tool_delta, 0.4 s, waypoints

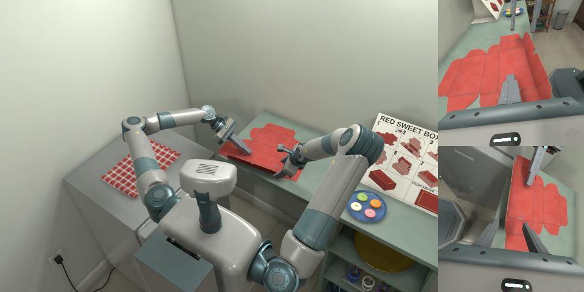R 149 1260 1118, -32 83 45, 49 -26 83, 66. L 18 1298 1271, 69 61 -39, -50 1 -87, 0. Base. Camera 1316, -6 70 71, 100 9 0

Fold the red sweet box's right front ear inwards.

R491541531501499500500 L480502514498495499500 B500500500
